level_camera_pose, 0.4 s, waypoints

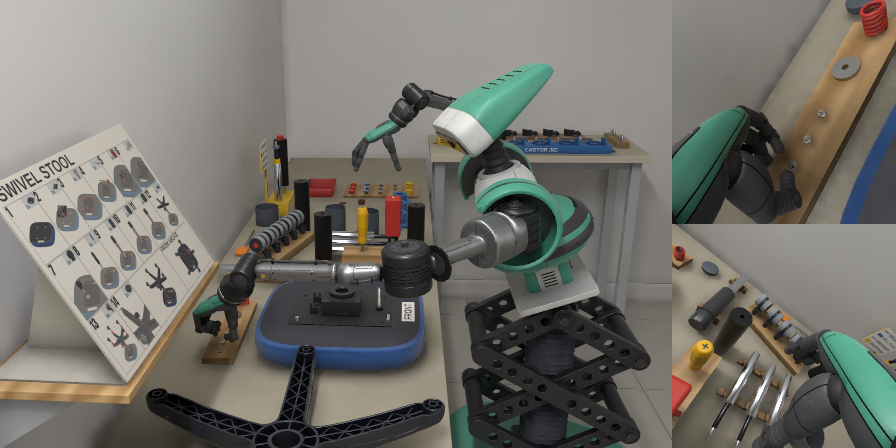R 107 493 1946, 0 100 0, -100 0 10, 96, tips 15 -12 123, 21 106 124, 4 106 125, -13 107 122, -28 104 102. L -271 748 1418, -1 100 0, 81 1 -58, 11, tips 17 -28 106, 18 -65 108, 6 -43 74, -10 -41 66, -21 -39 59. Base. Camera 777, -1 32 95, 100 2 0
R527623737500600500400500510096t500500500i500500500m500500500r500500500l500500500 L432687604499600500581501442011t500500500i500500500m500500500r500500500l500500500 B500500500

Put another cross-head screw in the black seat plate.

L432692605500600499582500442008t500498500i500502499r500500501
